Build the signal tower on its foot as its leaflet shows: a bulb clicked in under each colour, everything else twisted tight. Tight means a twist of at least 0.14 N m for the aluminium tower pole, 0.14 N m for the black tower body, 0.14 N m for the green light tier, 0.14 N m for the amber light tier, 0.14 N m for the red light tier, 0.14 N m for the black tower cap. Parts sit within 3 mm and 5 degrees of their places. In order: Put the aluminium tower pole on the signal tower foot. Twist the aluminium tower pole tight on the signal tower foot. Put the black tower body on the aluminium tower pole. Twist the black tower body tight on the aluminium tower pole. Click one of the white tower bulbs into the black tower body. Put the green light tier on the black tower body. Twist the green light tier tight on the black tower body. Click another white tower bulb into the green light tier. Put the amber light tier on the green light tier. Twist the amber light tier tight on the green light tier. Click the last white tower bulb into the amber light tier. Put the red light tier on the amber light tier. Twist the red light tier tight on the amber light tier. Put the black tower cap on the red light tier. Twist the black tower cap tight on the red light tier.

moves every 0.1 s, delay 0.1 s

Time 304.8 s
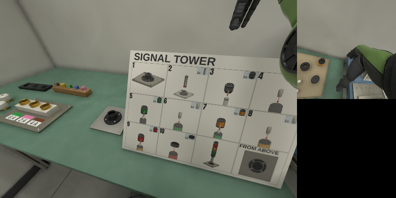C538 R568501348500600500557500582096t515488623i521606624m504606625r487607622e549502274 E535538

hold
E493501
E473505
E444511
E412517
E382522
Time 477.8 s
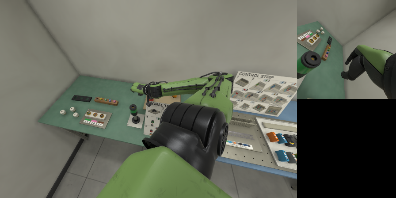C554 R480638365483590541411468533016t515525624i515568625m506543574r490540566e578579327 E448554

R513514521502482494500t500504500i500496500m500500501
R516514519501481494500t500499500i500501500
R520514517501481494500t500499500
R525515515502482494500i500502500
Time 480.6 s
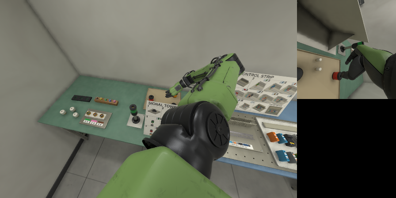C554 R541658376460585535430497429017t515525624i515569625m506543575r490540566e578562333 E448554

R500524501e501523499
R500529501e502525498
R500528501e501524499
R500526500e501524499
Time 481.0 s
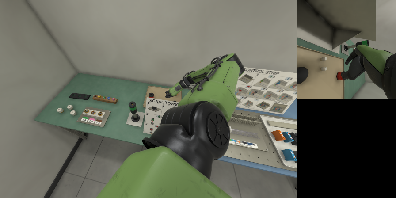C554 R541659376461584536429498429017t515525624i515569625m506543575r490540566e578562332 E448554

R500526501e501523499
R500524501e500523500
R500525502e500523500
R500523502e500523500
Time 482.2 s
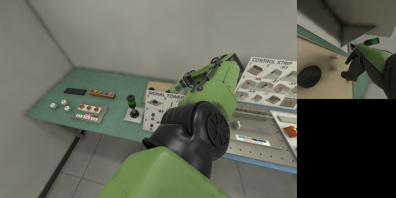C554 R541658376460585536429497429017t515525624i515569625m506543575r490540566e578562332 E448554

R498513499501510499500
R498518498502513499500
R498519498502513499500t500503500i500497500
R499515499502511499500t500505499m500500499
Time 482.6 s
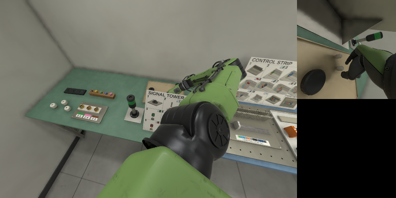C554 R541665376468584543419499441016t515525624i515568625m506543575r490540566e581566328 E448554

R499509500501507499500t500503500m500500499
R500504500t500505499i500496499
Rt501510498i501490497m500500497r500500498
Rt500501500i500497500m500500501r500501500
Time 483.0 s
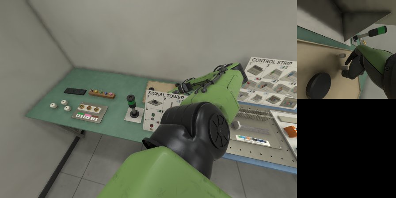C554 R541667376471584546415500447007t515531623i516563624m506543573r490540565e582568327 E448554

Rt500504499i500495499m500500499r500500498
Rt501509497i501490497m500500497r500500497
Rt501514495i502486495m500500497r500500497
Rm500500497r500500497
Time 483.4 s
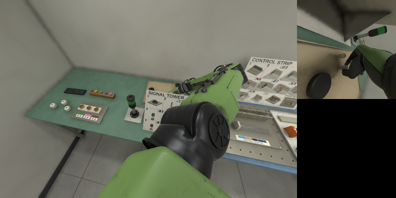C554 R541667376471584546415500447003t515533623i516560624m506543570r490540562e582568327 E448554

Rt501514496i502486496m500500497r500500497
hold
Ri502486495m500500497r500501497
Rt502515495i503485494m500500497r500501497
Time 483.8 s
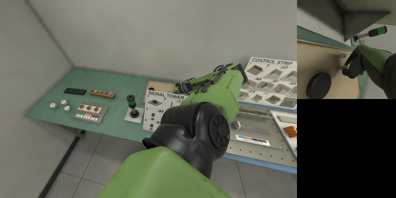C554 R541667376471584546416500446003t515534623i516560625m507544568r490540560e582568327 E448554

R499496500e500497499
R499490500i502486495m500500497r500501498e500491499
R500483500e500484499
R500477499e500479500
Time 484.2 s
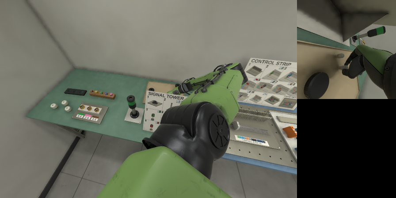C554 R541667376471584546416500446003t515533623i516560624m507544564r490542556e582568327 E448554

R500472499m500501499r500501499e499476501
R500472499e499476501
R500473499e500477500
R500474498e500477500
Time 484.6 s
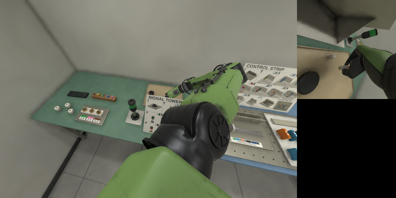C554 R541666376470584545416499446004t515534623i516560624m507545563r490543555e582568327 E448554

R500473498e500477500
R500474498e500477500
R500474498e500477500
R500475498e500478500
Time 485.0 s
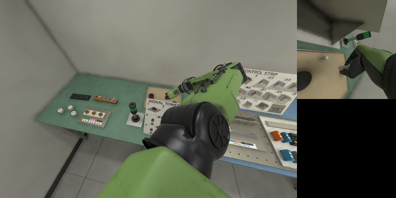C554 R541666376470584545416499446004t515534623i516560624m507545563r490543555e582568327 E448554

R500475498e500478500
R500476499e501478499
R500480499e502480497
R500487499e502486498
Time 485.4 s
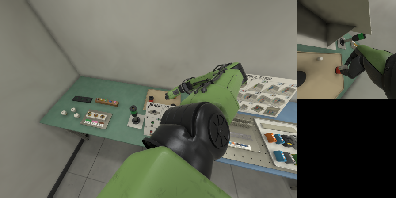C554 R541667376471584545416500446004t515534623i516560624m507545563r490543555e582568327 E448554

hold
hold
hold
hold
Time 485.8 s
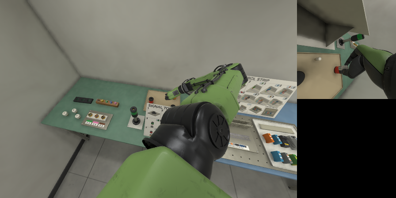C554 R541667376471584546416500446004t515534623i516560624m507545563r490543555e582568327 E448554

hold
R485498501500502500500
R470496503499505500500
R456493505499507499500
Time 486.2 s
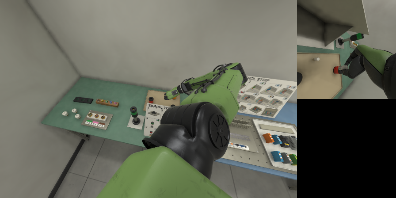C554 R535667376472584546414500449004t515534623i516560624m507545563r490543555e581568328 E448554

R448490504499509498500
R445487501499510499500
R446483498500511499500
R448480495501512500500
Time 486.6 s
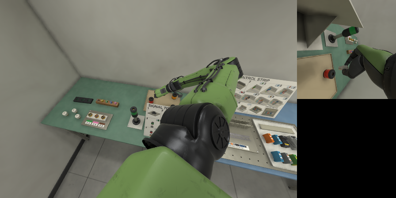C554 R514662377481585548408501462004t515534623i516560624m507545563r490543555e577564333 E448554

R450477491502512501500
R455476485503513502500
R460475480504513503500
R467476475505514505500
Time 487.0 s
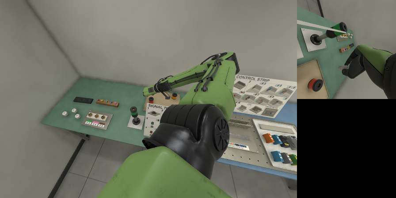C554 R495652372489583554402500480004t515534623i516560624m507545563r490543555e575562334 E448554

R473477471506514506500
R478479467507514507500
R481481464506514506500
R484486464504513505500
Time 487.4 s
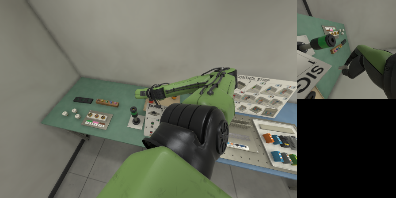C554 R485643359494578563400493500004t515534623i516560624m507545563r490543555e581581323 E448554

R485492466502512504500
R484498469500512501500
R482501471497511499500
R481504475494509497500
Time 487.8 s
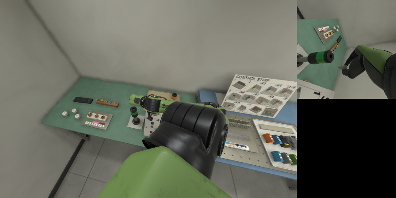C554 R479641346503577563402490517004t515534623i516560624m507545563r490543555e572614297 E448554

R482506480492508496500
R486507488492506495500
R492507494493504496500
R497506498496503497500
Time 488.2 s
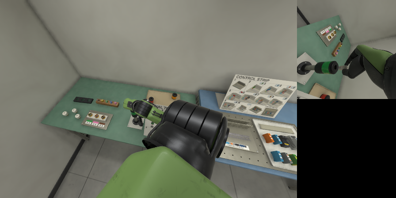C554 R474643340513583554404498526004t515534623i516560624m507545563r490543555e555628285 E448554

R500504500
R500502500499501500500
hold
hold
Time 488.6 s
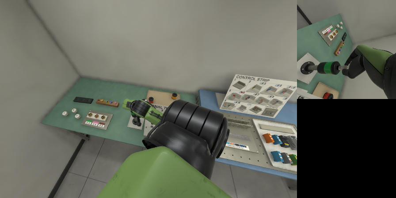C554 R473645340515584552404500528004t515534623i516560624m507545563r490543555e552629284 E448554

hold
R500502500501499501500
R500504499502498503500
R501505499
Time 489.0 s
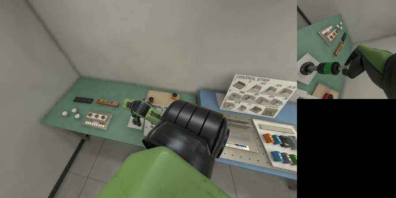C554 R473645340513584553404498527004t515534623i516560624m507545563r490543555e554629284 E448554

R501505499500499501500
R500506499
R499506499500499500500
R500506500
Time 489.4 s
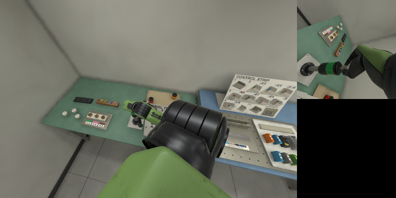C554 R473648340511584554403497525004t515534623i516560624m507545563r490543555e556628282 E448554

R500506500
R500505500500499500500t501515495i503485494
R500504499
R500504500
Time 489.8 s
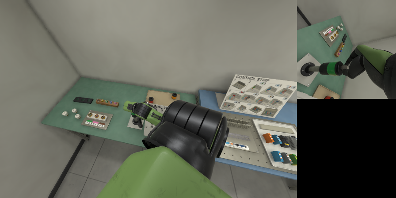C554 R473649340510583554403496524003t515534623i516560624m507545563r490543555e556628282 E448554

R500503500
R500500500
R500497500500501500500
hold
R499498499500500500500
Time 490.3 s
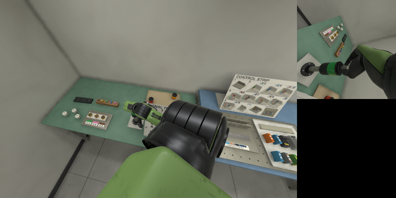C554 R473649340511584554403496525004t516534623i516560624m507545563r490543555e556628282 E448554

R500499499
hold
R500500499
hold
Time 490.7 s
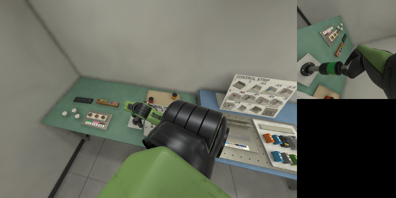C554 R473649340511584554403496525004t516533623i516560625m507545563r490543555e556628282 E448554

hold
hold
hold
Rt501508498i501492498
Rt501500500i500499500
Rt500499500i500501500
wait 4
R500489500500502502500t500490500i500510500m500499503r500499503
R500479502500504505500t500478500i500522500m500499506r500498506
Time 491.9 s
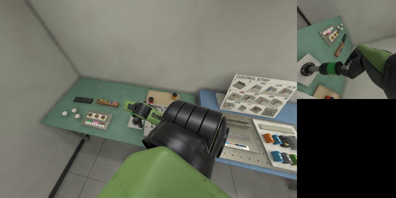C554 R473648340510584553403496526008t515531624i516563625m507544563r490543556e557628283 E448554

R502478510501505507500t500476500i499525500r500498508
R504485522502506507500t500484500i499515500m500500506r500498506
R509493537502507508500m500500506r500499505
R514498548502508509500
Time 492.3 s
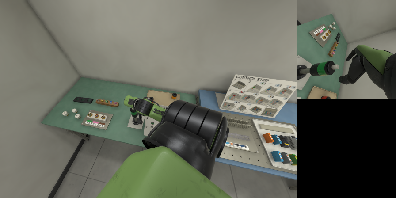C554 R475641348506583555407485534041t515508624i515586625m507543571r490540564e563621295 E448554

R520504550500508508500t500500501
R525507547498507507500
R529510543496505505500
R531511541494504504500
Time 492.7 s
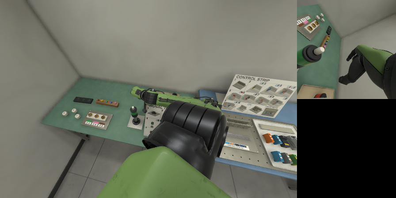C554 R485644367503585552413477543042t515508625i515586625m507543574r490540566e576597315 E448554

R533513541492505504500
R535514541490505503500
R538514542489504502500
R540512541488504501500
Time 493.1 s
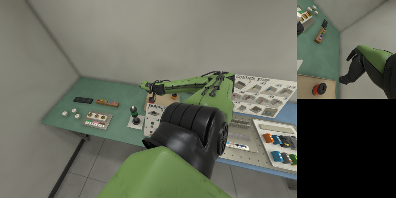C554 R500650384502592540416480551041t515508625i515586625m507543574r490540566e578572330 E448554

R541509540487505501500
R543506538486505502500
R546503535486505502500
R549500531487505501500
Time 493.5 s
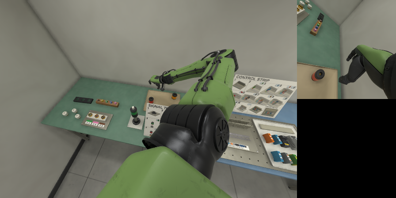C554 R518653400502598521420488559041t515508625i515586625m507543574r490540566e572558337 E448554

R551496527487505501500
R553492523488506501500
R555490517489506501500
R556489510490507501500
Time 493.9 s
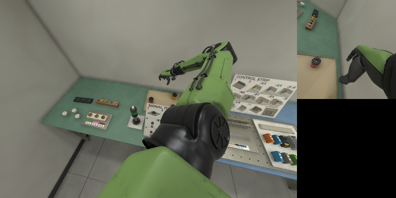C554 R540651409501600504425498567041t515508625i515586625m507543574r490540566e570555339 E448554

R557491503491507501500
R555493498493507500500
R545497495495507500500
R532500495497505500500
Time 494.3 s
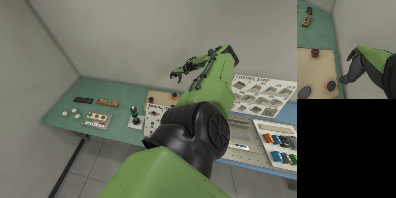C554 R562648408499600493433504574041t515508625i515586625m507543574r490540566e572558337 E448554

R519501496498503500500
R510501497
hold
R501500500
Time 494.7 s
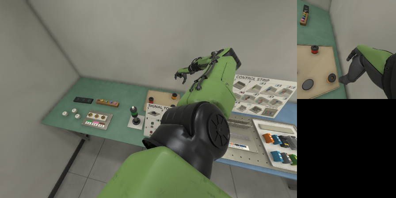C554 R568648407499600492435505576041t515508625i515586625m507543574r490540566e574559336 E448554

hold
R500500500
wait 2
R500501500
R500506500e499506501
R500512500e499512501
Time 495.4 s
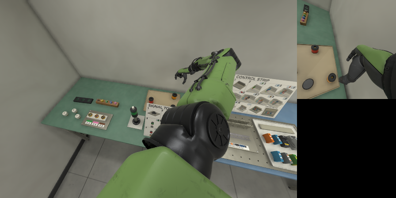C554 R568648407499600492435506575041t515508625i515586625m507543574r490540566e574559336 E448554

R500518500500501500500e500518500
R500524501e501521500
R500529501e501524499
R500528500e501524499
